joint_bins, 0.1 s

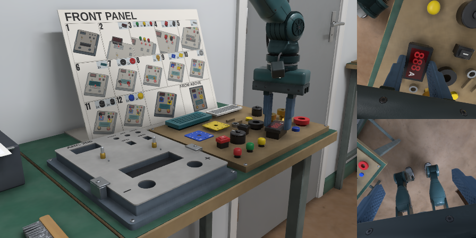R joints 113 26 -91 99 -68 95 -105, 412 -63 270, 0 0 -100, 0 -100 0, 110. L joints -55 133 26 126 90 -48 22, 345 257 31, 0 0 -100, 69 72 0, 35. Torso joints 367. Base. Camera -338 581 269, 94 -14 -30, -15 -99 -1

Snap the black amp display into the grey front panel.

128 128 128 128 128 128 128 255 133 125 127 129 131 125 124 0 128 128 128 128
